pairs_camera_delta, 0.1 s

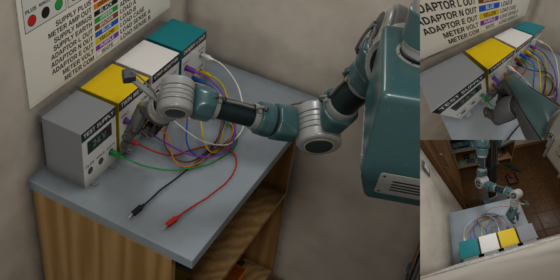R -189 -3 1547, -58 72 39, 3 -46 89, 7, tips 13 32 124, 15 65 126, 6 43 69, -10 40 62, -21 40 57. Base. Camera 1104, 6 -77 -63

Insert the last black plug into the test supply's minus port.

position x=+9 y=+6 z=-20 rotation rx=-1.1 ry=-12.3 rz=-9.7 grip=+1 thumb thumb_x=+1 thumb_y=-1 thumb_z=+0 index index_x=+0 index_y=-1 index_z=+0 middle middle_x=+0 middle_y=+0 middle_z=+2 ring ring_x=+0 ring_y=+0 ring_z=+2 little little_x=+0 little_y=+0 little_z=+2 | base forward=+0 left=+0 turn_left=+0.0
